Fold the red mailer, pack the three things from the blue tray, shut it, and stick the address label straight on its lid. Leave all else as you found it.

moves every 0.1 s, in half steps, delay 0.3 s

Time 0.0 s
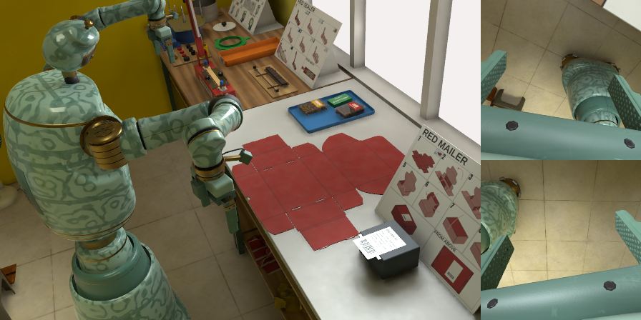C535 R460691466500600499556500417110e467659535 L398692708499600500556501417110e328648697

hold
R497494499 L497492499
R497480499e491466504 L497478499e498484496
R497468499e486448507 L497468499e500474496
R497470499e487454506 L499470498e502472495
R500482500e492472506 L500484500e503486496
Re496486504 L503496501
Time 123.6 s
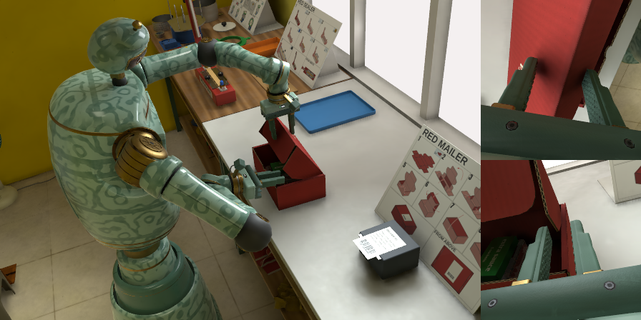C535 R498730547593519531532500405021e478705466 L504716585502600500405502469050e451660635

R546490419483494506500e487412417 L477536494511498463500
R553492406468488503517e469400403 L477540494512500462500
R554496399449478497500e448402405 L479542495512500462500
R552502398434470488500e428422411 L482542496511500463500
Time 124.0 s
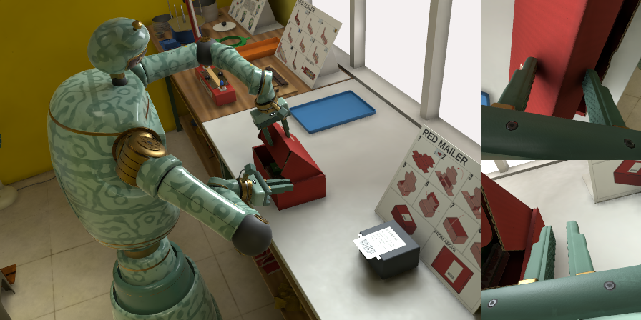C535 R505728534591527531532499405019e479692452 L500720584522597507407523470050e448661640

R551506401428468487500e415450420 L485538496508500467500
R551506401424466487500 L487534497506500477508
R552506398422464488500 L485524496496500511500
R551506396424464487500 L479512495488500547511
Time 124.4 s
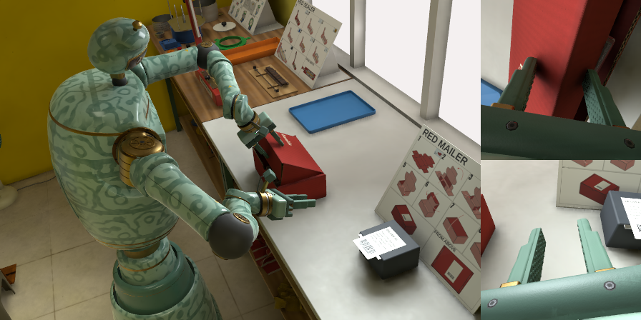C535 R519728510587537534548459422036e463670427 L495730583552584517420554475050e448668641

R550506399426466486500 L476514492483500555500
R549504402428468487500 L478516491484500548500
R541502417441472489500 L482518496487500540500
R530500436457478490500 L487516497489500537500
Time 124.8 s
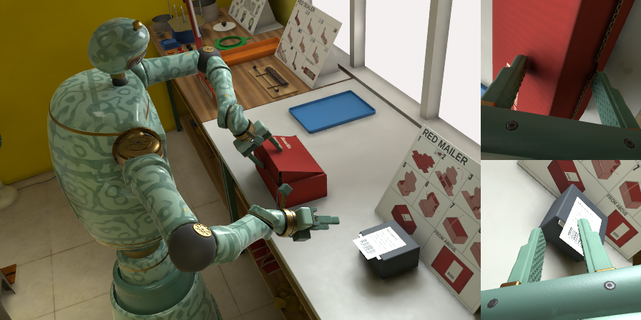C535 R529729490582546534556424466036e451666420 L492734582543589515415546473070e447669641

R518500464475488495500 L490512498489500532500
L494508496491500527503
L497508499
L498510501499500503500
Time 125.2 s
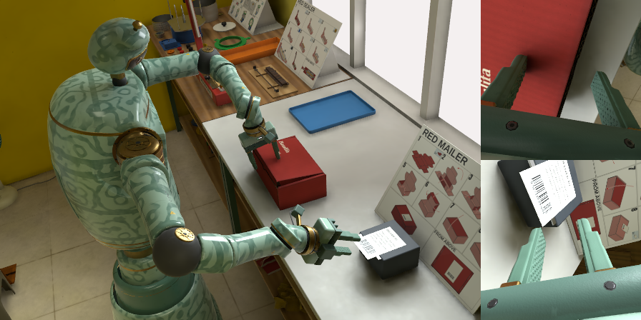C535 R539730472580552530550415514036e445665417 L488738581512599504406513470070e448670640

L498512501
L498510501
L500506500
hold
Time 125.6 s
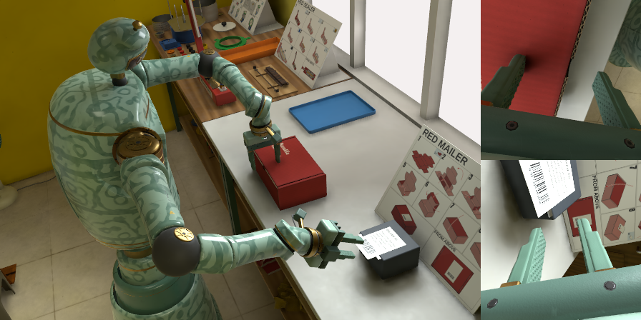C535 R540730470580553529550415518036e445665417 L488740580501600500405501470073e448672639

hold
L498502501499500503500
hold
hold
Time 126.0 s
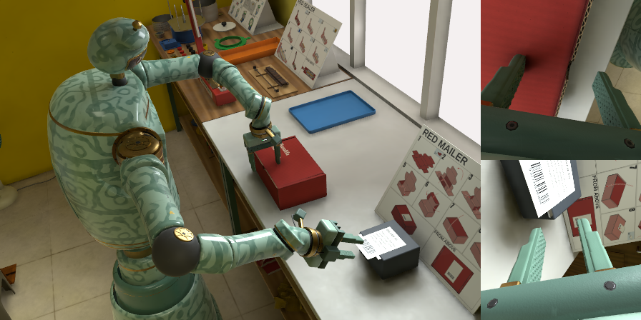C535 R540730470580553529550415518036e445665417 L488741580501600500405501470073e448672639

R500500500
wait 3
L498492501
L499478503
L503458505500496500500
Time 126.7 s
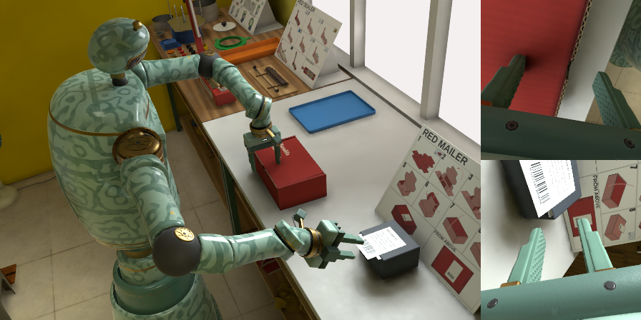C535 R540730470580553529550415518036e446665417 L488740580500600500405500470073e448672639

L506446513500492500467
L513440531500482500500
L524440553500472500500
L533442571501462502500
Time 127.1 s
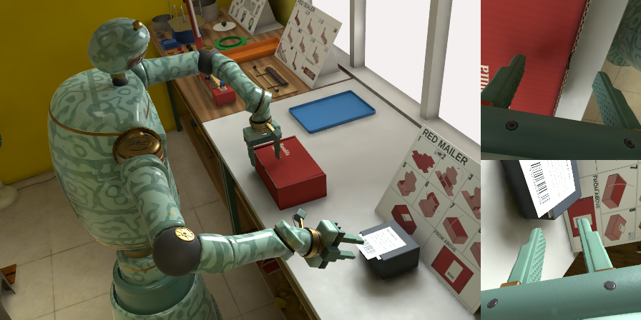C535 R540730470580553529550415518036e446665417 L488734581500600500405500468072e448669640

L540444583501454502500
L540446585500452500500
L537450578500456500500
L527462563500466500500
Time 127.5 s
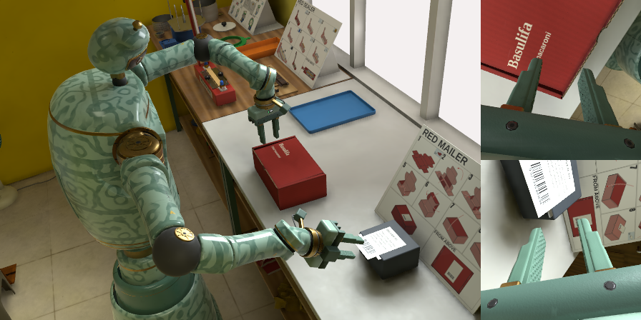C535 R540730470580553529550415518036e445665417 L494721594500600500416500445040e445660645

L520474544500476500500
L511486521
hold
L498498501502500499500
